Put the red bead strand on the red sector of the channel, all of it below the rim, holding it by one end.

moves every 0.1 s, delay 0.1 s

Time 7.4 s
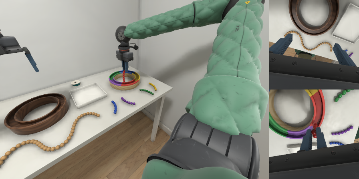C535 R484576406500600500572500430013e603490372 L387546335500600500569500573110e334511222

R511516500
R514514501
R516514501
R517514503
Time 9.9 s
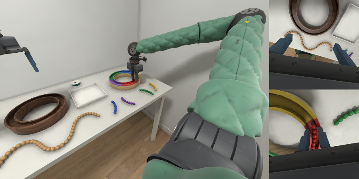C535 R500595412500600500571500430023e615505371 L386546335500600500569500573110e334511222

R501482499500500500517
R500471498
R500463498501500500537
R501460498
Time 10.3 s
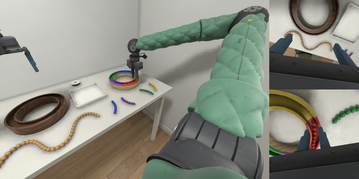C535 R500586412500600500571500430042e616502369 L386546335500600500569500573110e334511222

R501460499500500500500
R500466499
R500475499
R500486499
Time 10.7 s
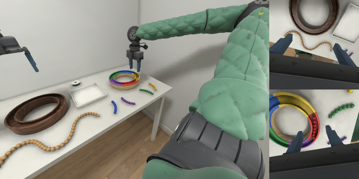C535 R500572412500600500571500430060e617497366 L386546335500600500569500573110e334511222

hold
R501498498
hold
hold
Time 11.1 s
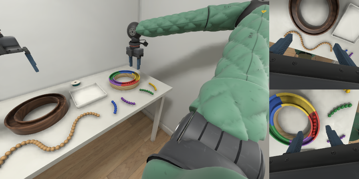C535 R500570412500600500571500430060e617497365 L386546335500600500569500573110e334511222

hold
hold
hold
hold
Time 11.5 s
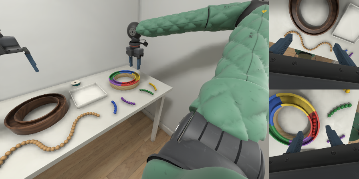C535 R500570412500600500571500430060e617497365 L386546335500600500569500573110e334511222

hold
hold
hold
hold
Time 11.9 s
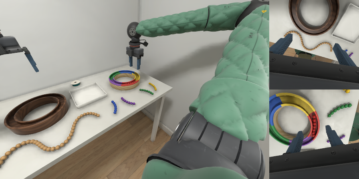C535 R500570412500600500571500430060e617497365 L386546335500600500569500573110e334511222

done
